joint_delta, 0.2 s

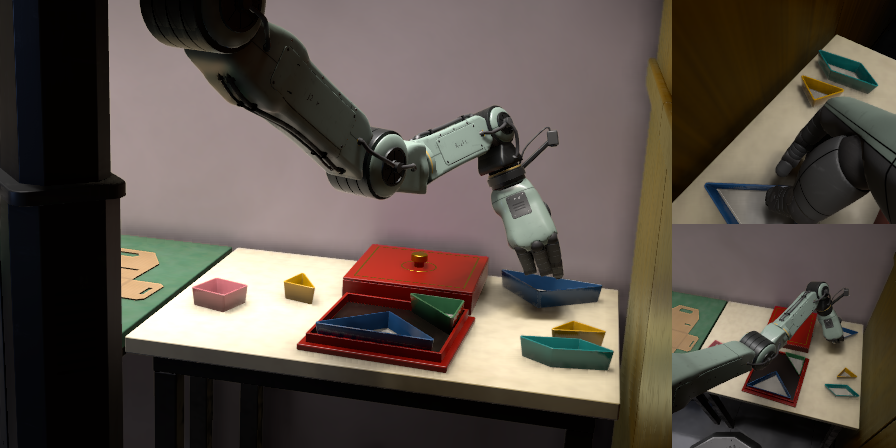R joints -21 49 49 -28 -93 147, 807 150 79, 57 11 -82, -39 -84 -38, 5, tips 20 39 149, 21 73 150, 8 52 89, -13 49 80. Torso joints 600. Base. Camera -432 -1163 609, 50 83 -26, 86 -51 4

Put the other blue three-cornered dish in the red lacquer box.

R507533408501556521501t500500499i500500500m500500500r500500500 B500500500
